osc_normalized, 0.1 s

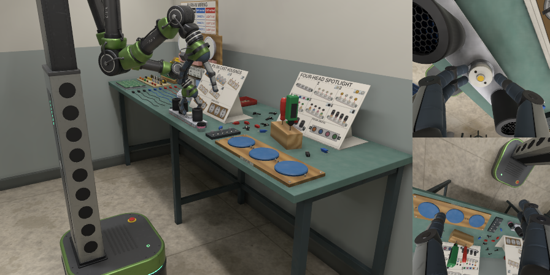R 280 -479 1128, 4 14 -99, -46 88 10, 126, tips 0 -75 146, 12 74 147, -12 74 147. L 521 90 849, 0 0 -100, 75 -66 0, 46, tips 0 32 145, 12 -31 146, -12 -31 146. Base. Camera -295 -1602 1380, 45 83 -34, 88 -48 -2

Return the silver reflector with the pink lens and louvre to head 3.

[0.000, 0.000, 0.000, 0.000, 0.000, 0.000, -1.00, 0.000, 0.000, 0.000, 0.000, 0.000, 0.000, 0.000, 0.000, 0.000, 0.000, 0.000, 0.000, 0.000, 0.000, 0.000, 0.14, 0.000, 0.005, 0.007, 0.000, -0.001, 0.006, 0.000, 0.000, 0.000, 0.000, 0.000, 0.000]
